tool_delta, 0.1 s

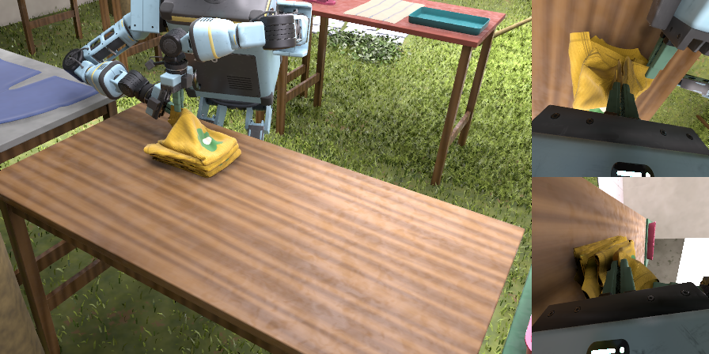R -254 789 1587, 85 36 -39, 37 -93 -4, 3. L -254 727 1521, 0 100 0, 42 0 91, 4. Base. Camera 881, 1 54 84, 100 -3 0

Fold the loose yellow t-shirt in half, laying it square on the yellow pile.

R502497500500500503499 L501505502500500500496 B500500500
